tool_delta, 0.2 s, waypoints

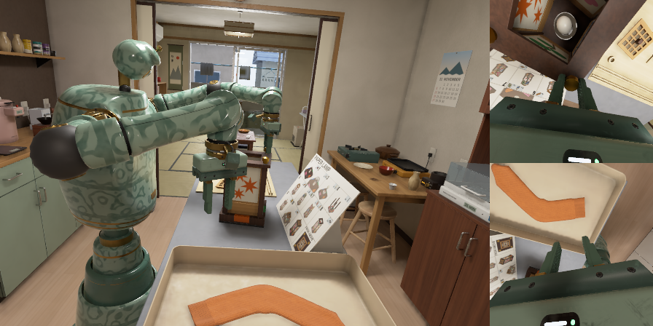R -39 285 573, 0 100 0, -85 0 -53, 40. L 116 287 1126, 0 100 0, -22 0 98, 24. Base. Camera 1405, 2 30 95, 100 -7 0

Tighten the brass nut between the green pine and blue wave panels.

R500500500499501500500 L500500501501500499509 B500500500
